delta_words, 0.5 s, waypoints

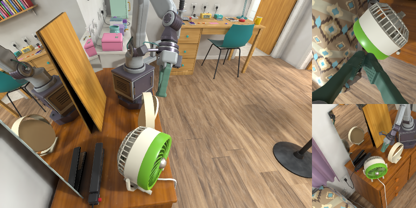R 31 304 428, -11 82 -56, -13 54 83, 0. Camera 676, 3 63 77, 100 -5 0

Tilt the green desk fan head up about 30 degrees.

R right 5 down 61 near 47 tipaway 9 cw 21 tipright 25
